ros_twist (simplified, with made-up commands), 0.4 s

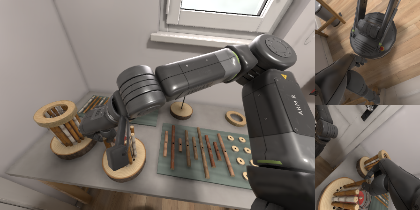R 381 14 971, 18 -2 -98, 42 90 6, 1, tips 15 36 124, 16 58 126, 6 45 63, -10 43 56, -22 42 51. L 220 263 639, 16 45 -88, 38 79 48, 96, tips 15 12 123, 21 -106 124, 4 -106 125, -13 -107 122, -28 -104 102. Base. Head -24 32. Camera 158 -36 1271, 68 -35 -65, -40 -91 7

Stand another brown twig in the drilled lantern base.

right_twist: {linear: {x: 0.000, y: 0.000, z: 0.000}, angular: {x: 0.00, y: 0.00, z: 0.00}}
right_gripper: {position: 0.005}
right_thumb: {thumb_x: 0.000, thumb_y: -0.015, thumb_z: 0.003}
right_index: {index_x: -0.001, index_y: 0.015, index_z: 0.003}
right_middle: {middle_x: 0.000, middle_y: 0.000, middle_z: 0.000}
right_ring: {ring_x: 0.000, ring_y: -0.005, ring_z: 0.000}
right_little: {little_x: 0.000, little_y: 0.000, little_z: 0.000}
left_twist: {linear: {x: 0.000, y: 0.000, z: 0.000}, angular: {x: 0.00, y: 0.00, z: 0.00}}
left_gripper: {position: 0.096}
left_thumb: {thumb_x: 0.000, thumb_y: 0.000, thumb_z: 0.000}
left_index: {index_x: 0.000, index_y: 0.000, index_z: 0.000}
left_middle: {middle_x: 0.000, middle_y: 0.000, middle_z: 0.000}
left_ring: {ring_x: 0.000, ring_y: 0.000, ring_z: 0.000}
left_little: {little_x: 0.000, little_y: 0.000, little_z: 0.000}
cmd_vel: {linear: {x: 0.000, y: 0.000}, angular: {z: 0.000}}
head: {pan: 0.00, tilt: 0.00}
